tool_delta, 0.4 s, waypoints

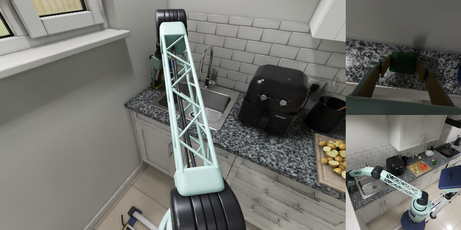R -140 656 1184, -22 97 13, 52 0 86, 79. Base. Camera 1605, 0 65 76, 100 0 0

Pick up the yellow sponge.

R478479426497501509499
